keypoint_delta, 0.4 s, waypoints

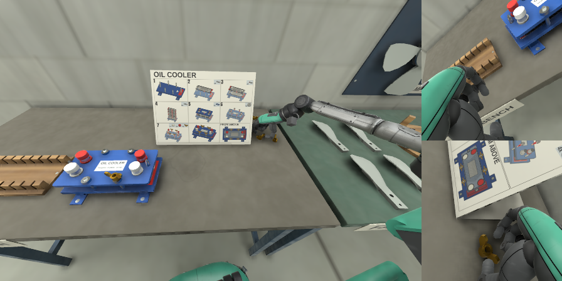R 251 432 500, -1 100 0, -83 -1 55, 21, tips 17 22 106, 17 72 108, 7 44 74, -10 41 66, -21 39 59. L -511 318 29, 0 100 0, 9 0 -100, 27, tips 16 -18 107, 16 -76 108, 7 -43 74, -10 -40 66, -22 -39 60. Base. Head -15 36. Camera 1297, 2 68 73, 100 -3 0

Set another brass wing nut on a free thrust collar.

R499520500495500503505500497t501505500i501495500m500500500r500500500l501500500 L500500500500500495500500504t500500500i500500500m500500499r500500500l500500500 B500500500
